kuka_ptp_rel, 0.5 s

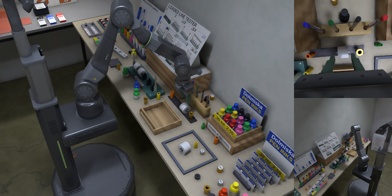R joints 22 35 88 5 47 -26, 518 -241 99, 18 0 -98, 1 -100 0, 46. Torso joints 404. Base. Camera -170 -1174 1088, 33 68 -65, 89 -45 -1

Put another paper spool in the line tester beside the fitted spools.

PTP_REL {A1 0.08, A2 3.31, A3 1.27, A4 0.35, A5 -4.05, A6 -0.11}
